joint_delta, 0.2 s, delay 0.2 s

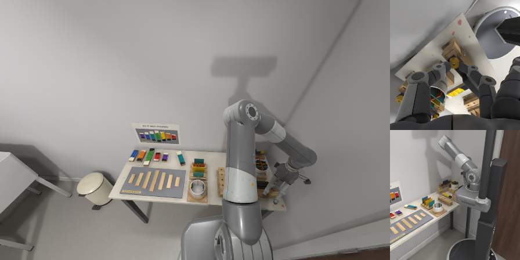R joints 6 55 -64 117 47 64 108, 322 -398 149, 0 0 -100, -62 78 0, 17, tips 0 -22 176, 30 125 157, 0 19 178, -30 125 157. Torso joints 866. Base. Camera 24 146 922, 73 -10 -67, -13 -99 0

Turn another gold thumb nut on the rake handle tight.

R573408607500425394086499t500501500i500501499m500501500r500500500 B500500500
